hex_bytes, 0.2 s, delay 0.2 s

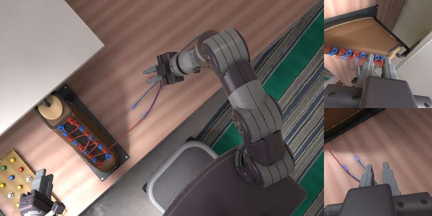R -41 1318 259, -71 70 -12, -25 -8 97, 21. L -328 1158 -58, -3 60 80, -47 -71 51, 21. Base. Camera 2266, 0 99 12, 100 0 0

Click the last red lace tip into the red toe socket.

74E84E7EB850821820C81800800800800800800C81800800800
